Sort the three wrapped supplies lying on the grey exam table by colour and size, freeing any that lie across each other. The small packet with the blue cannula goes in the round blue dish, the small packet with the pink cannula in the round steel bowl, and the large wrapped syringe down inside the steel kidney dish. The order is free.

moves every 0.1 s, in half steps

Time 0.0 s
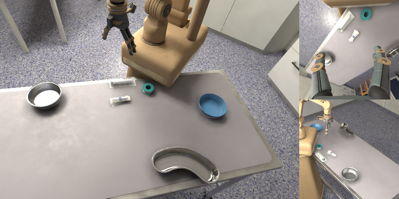C553 R484607392500600500586500448106t500437622i510562623m490562623e514538434

R497500501
R498520495501508498500t500506500i500494500m500494500
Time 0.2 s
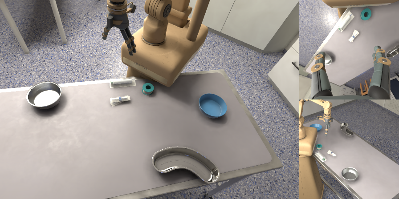C553 R484607392500600500585500447106t500437622i510562623m490562623e514538434

R497550487501522498500t500512500i500489500m500489500
R498582481504536497500i500489500m500489500
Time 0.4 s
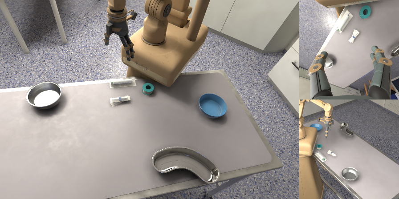C553 R484614390501600501579500439095t500445623i510555624m490555624e512538432

R499606475504548497500t500510499i500490499m500490499
R499618470502554496500t500507499i500490499m500490499
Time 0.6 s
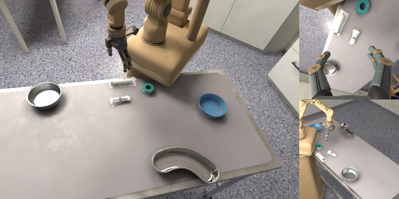C553 R484626387502600503566501425084t500450622i510549623m490549623e508540425

R501620471500554496500t500506500i500489500m500489500
R500614473500552496500t500505500i500488500m500488500
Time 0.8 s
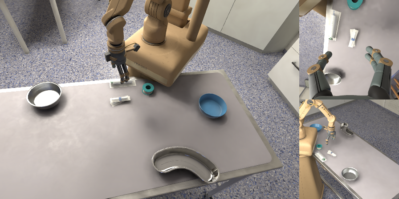C553 R485640384505600503550500413075t500453622i510543623m490543623e503545417

R499604475500548496500t500506500i500487500m500487500
R499586479499540497500t500507500i500488500m500488500
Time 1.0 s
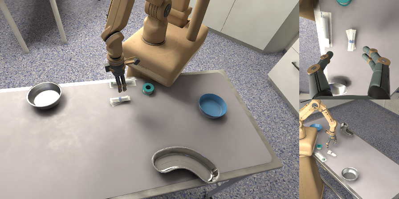C553 R485651381507600503534500406064t500456622i510535623m490535623e499551410

R498566486498530499500t500508500i500488500m500488500
R499540493498518499500t500509500i500495500m500495500
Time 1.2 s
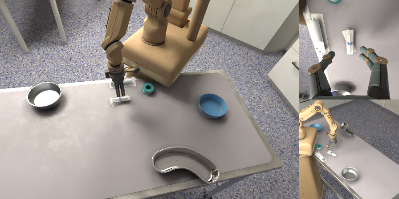C553 R485657380508600502525500403053t500461622i510529623m490529623e496556405

R499516497498508499500t500509500i500495500m500495500
Rt500509500i500496500m500496500
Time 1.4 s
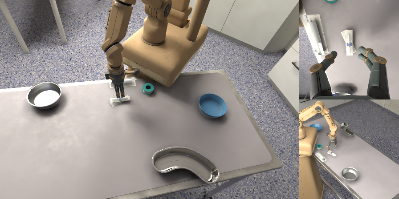C553 R485658380508600502523500403046t500466622i510527623m490527623e496557404

Rt500507500i500499500m500499500
Rt500509498i500491498m500491498
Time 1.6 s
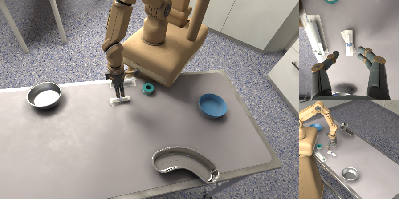C553 R485658380508600502523500403041t500471622i510526623m490526623e496557404

Rt500502500i500499500m500499500
Rt500505499i500496499m500496499
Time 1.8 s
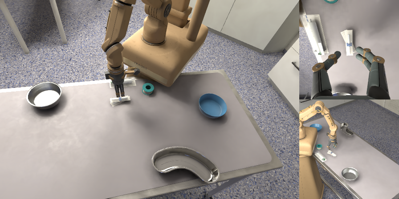C553 R485658380508600502523500403034t500473622i510522623m490522623e496557404

R496500500t500515497i500490498m500490498
Rt500501501i500502501m500502501
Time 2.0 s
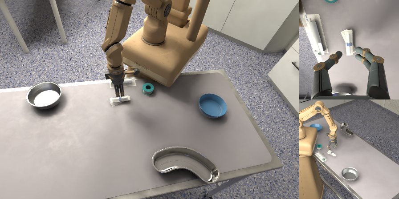C553 R485658380508600502523500403023t500480621i510518622m490518622e496557404

Rt500498501
hold
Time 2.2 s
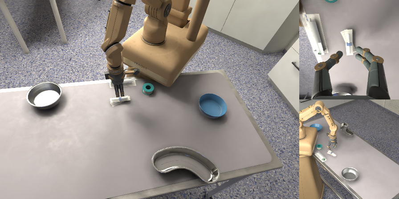C553 R485658380508600502523500403031t500477622i510522623m490522623e496557404

Ri500503500m500503500
R498504499
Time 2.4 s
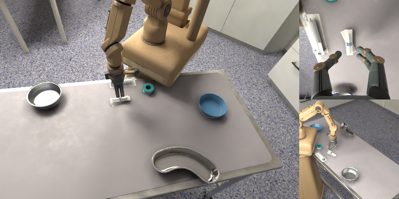C553 R485658380508600502523500403034t500475622i510524623m490524623e496557404

R498524499
R500542500
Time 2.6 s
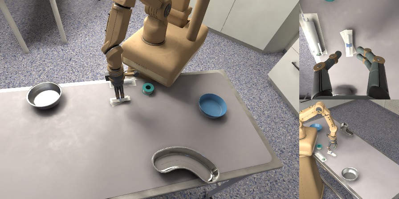C553 R485661380508600502523500403034t500475622i510524623m490524623e495559403

R499548502500498500500
R497546501
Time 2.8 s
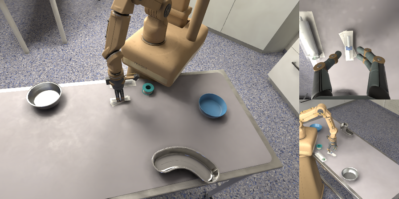C553 R485665380508600502524500403034t500475622i510524623m490524623e494562401

R497536501
R499524502
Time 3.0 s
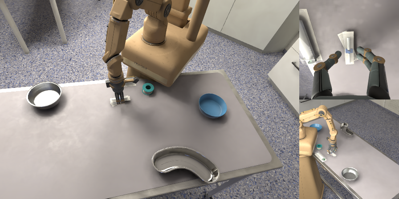C553 R485670380508600502524500403034t500475622i510524623m490524623e493566399

R498510499498500499500
R498502499
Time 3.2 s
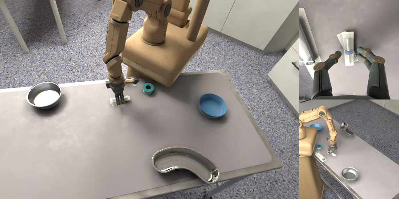C553 R485671380508600501524499403034t500475622i510524623m490524623e492567399

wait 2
Rt500503500i500497500m500497500
Rt500505500i500495500m500495500
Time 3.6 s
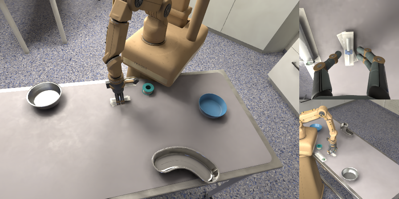C553 R485671380508600501524499403034t500475622i510524623m490524623e492567399

hold
Rt500505500i500495500m500495500
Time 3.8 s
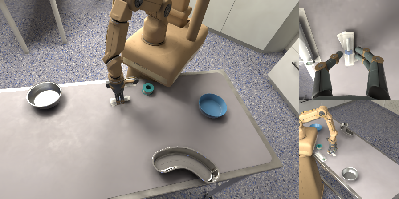C553 R485671380508600501524499403027t500479622i510520623m490520623e492567399

Rt500505500i500495500m500495500
Rt500505500i500495500m500495500
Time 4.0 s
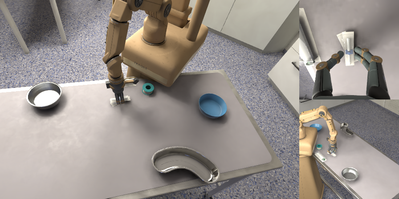C553 R485671380508600501524499403022t500481622i510518623m490518623e492567399

Rt500499500i500495500m500498500
Rt500503499i500498499m500498499
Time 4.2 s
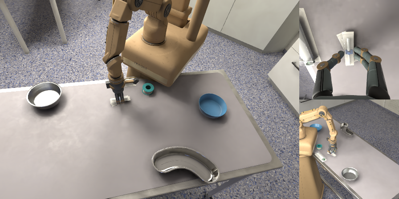C553 R485671380508600501524499403021t500481623i510517623m490517623e492567399

Rt500508497i500495498m500495498
Rt500514495i500493497m500492497
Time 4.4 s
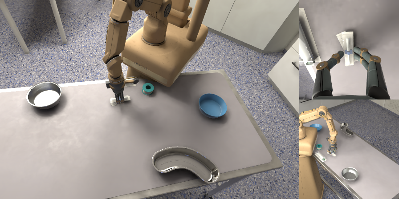C553 R485671380508600501524499403021t500481622i510517623m490517623e492567399

R497496501t500512496
R497476501t500512496i500492498m500492498
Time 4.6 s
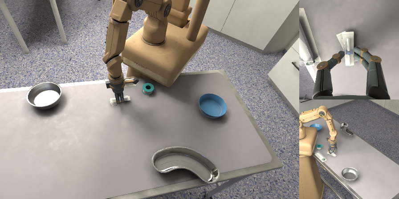C553 R485671380508600501524499403019t500483622i510517623m490517623e492566399

R506454501t500511496i500491497
R534442495
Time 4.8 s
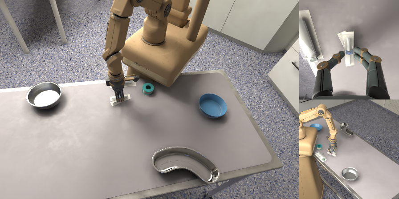C553 R485667380508600501524499403019t500483622i510517623m490517623e494562401

R562446488m500491497
R589466484
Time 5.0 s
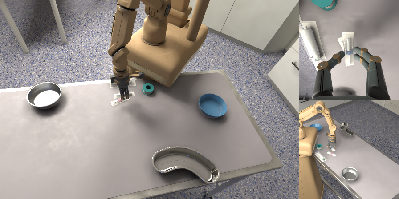C553 R492660378508600501524499403019t500483622i510517623m490517623e499557402

R606486481
R611498479
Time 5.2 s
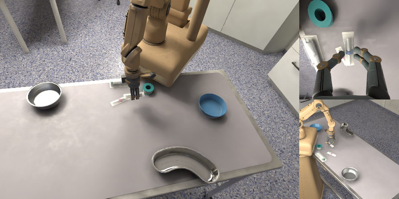C553 R504658376507600501524500403019t500483622i510517623m490517623e507555401

R611502479
R614502483
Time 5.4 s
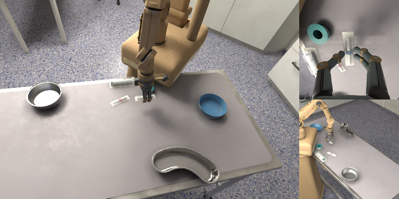C553 R513658375507600501524500403019t500483622i510517623m490517623e514555400

R614502486
R613502489498500495500
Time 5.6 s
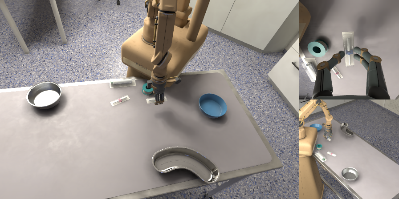C553 R525658373507600501524500403019t500483622i510517623m490517623e522556399

R614502492
R615502497
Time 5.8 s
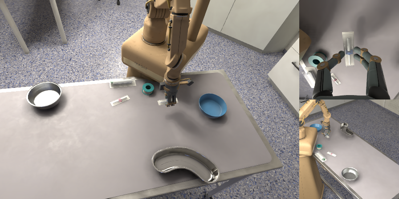C553 R538659372508600501524499403019t500483622i510517623m490517623e529557399

R615502502
R614502508
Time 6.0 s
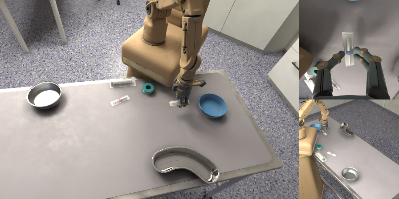C553 R553659372508600501524499403019t500483622i510517623m490517623e536559400

R614502512
R613504516
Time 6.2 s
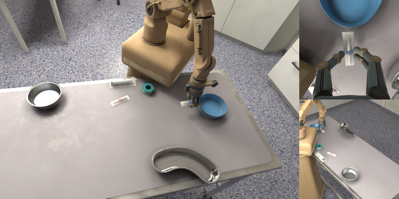C553 R566659373508600501524499403019t500483622i510517623m490517623e543561402

R607504518
R597504517497500496500
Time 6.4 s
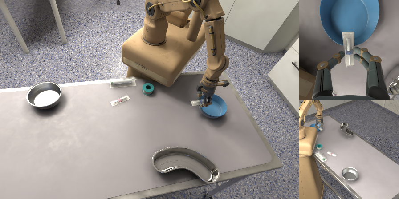C553 R575659375508600501524499403019t500483622i510517623m490517623e550564403

R582506514
R564510512
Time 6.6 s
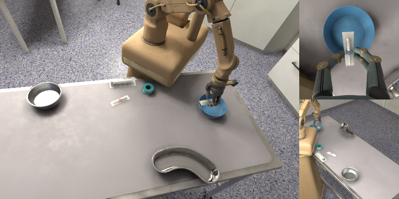C553 R587660377508600499524498403019t500483622i510517623m490517623e554567405

R544512506
R521508502
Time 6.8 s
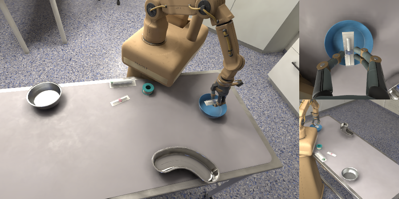C553 R593662378508600499524498403019t500483622i510517623m490517623e557570406

hold
R497500501
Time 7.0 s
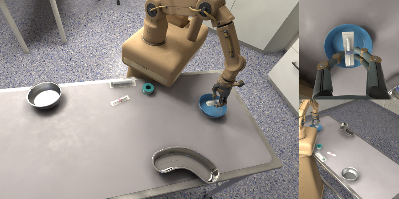C553 R594662378508600499524497403019t500483622i510517623m490517623e558571406

R497500501501500498500
hold
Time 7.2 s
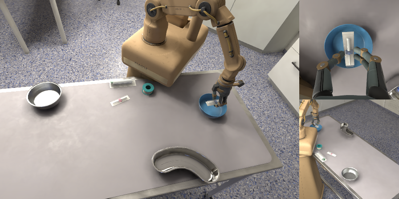C553 R593662378509600500524497403019t500483622i510517623m490517623e558571406

hold
R492516498
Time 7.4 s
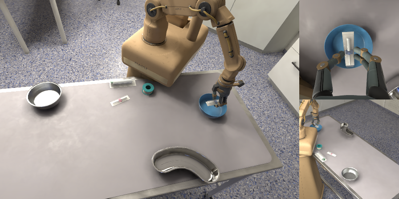C553 R594662378509600500524498403019t500483622i510517623m490517623e557571406

R487534498500502500500
R490540497
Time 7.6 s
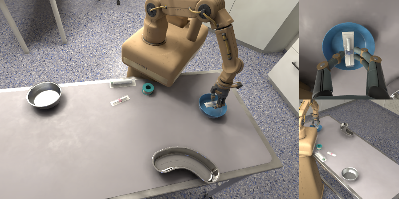C553 R593666378509600500523498403019t500483622i510517623m490517623e558573405

R494538499
R496530500
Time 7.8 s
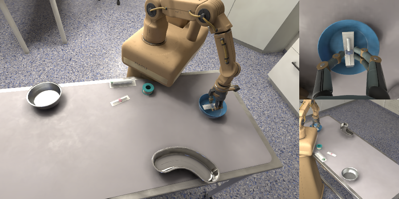C553 R592670378509600500523498403019t500483622i510517623m490517623e559576404

R498520499
R498510499
